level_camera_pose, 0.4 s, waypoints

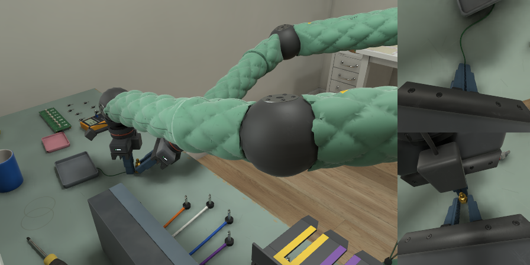R -193 559 749, -78 62 5, 6 0 100, 18. L -228 570 750, 0 100 0, 6 0 100, 1. Camera 582, -3 52 85, 100 5 0
R452640437422562505506500600018 L443642438500600500506500600001

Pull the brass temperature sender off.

R454640437422562505506500600000 L443643437500600500507500600000
